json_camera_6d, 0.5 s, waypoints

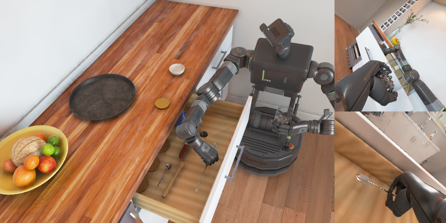R 200 239 1398, 8 70 71, 89 28 -37, 0, tips 18 39 106, 19 52 108, 6 44 66, -10 42 59, -21 40 53. L 532 28 1393, -70 -48 53, 71 -55 45, 51, tips 13 -15 123, 21 -86 124, 4 -77 126, -13 -83 121, -30 -87 110. Camera 1254, -9 -69 -71
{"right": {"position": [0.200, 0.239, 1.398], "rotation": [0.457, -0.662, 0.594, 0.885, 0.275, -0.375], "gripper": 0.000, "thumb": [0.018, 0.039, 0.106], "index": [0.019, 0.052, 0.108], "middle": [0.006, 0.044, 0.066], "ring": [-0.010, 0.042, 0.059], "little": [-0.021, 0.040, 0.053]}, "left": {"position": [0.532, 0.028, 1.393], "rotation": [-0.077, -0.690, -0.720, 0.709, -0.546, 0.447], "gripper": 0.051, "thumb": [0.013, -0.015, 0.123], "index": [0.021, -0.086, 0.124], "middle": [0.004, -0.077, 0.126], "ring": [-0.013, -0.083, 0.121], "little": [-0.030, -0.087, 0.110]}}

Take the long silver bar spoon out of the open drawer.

{"right": {"position": [0.245, 0.164, 1.288], "rotation": [0.662, -0.579, 0.476, 0.744, 0.431, -0.510], "gripper": 0.000, "thumb": [0.019, 0.042, 0.104], "index": [0.020, 0.048, 0.106], "middle": [0.006, 0.044, 0.066], "ring": [-0.010, 0.042, 0.059], "little": [-0.021, 0.040, 0.053]}, "left": {"position": [0.532, 0.027, 1.392], "rotation": [-0.082, -0.694, -0.715, 0.709, -0.545, 0.448], "gripper": 0.037, "thumb": [0.020, -0.065, 0.105], "index": [0.020, -0.061, 0.122], "middle": [0.005, -0.055, 0.119], "ring": [-0.012, -0.077, 0.121], "little": [-0.027, -0.087, 0.110]}}
